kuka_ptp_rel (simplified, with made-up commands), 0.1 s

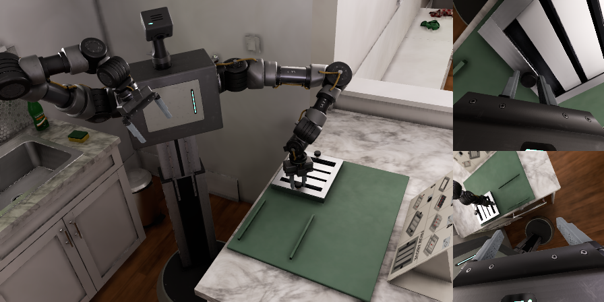R joints 137 32 -76 143 -61 30 13, 311 -83 510, 22 38 -90, 53 -82 -22, 110. L joints 78 74 -120 130 -58 -28 132, 273 427 61, 0 0 -100, 12 99 0, 37. Torso joints 933. Base. Camera 1426 -111 1184, -79 18 -59, 28 95 -10

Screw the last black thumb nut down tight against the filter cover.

R: PTP_REL {A1 0.03, A2 -0.06, A3 0.03, A4 0.03, A5 0.02, A6 -0.01, A7 0.10}
L: PTP_REL {A1 -0.59, A2 0.19, A3 0.67, A4 -0.02, A5 -0.15, A6 0.02, A7 10.10}
